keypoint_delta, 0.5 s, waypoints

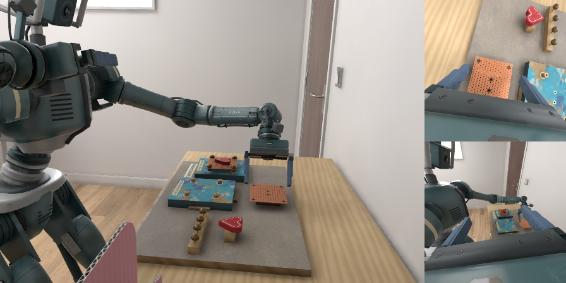R -230 41 664, 27 7 96, 94 -24 -24, 110. L 168 369 991, -7 81 -58, -99 0 11, 110. Base. Camera 458, 1 25 97, 100 -2 0

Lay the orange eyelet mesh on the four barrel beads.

R500500500 L505539500499501503499501502
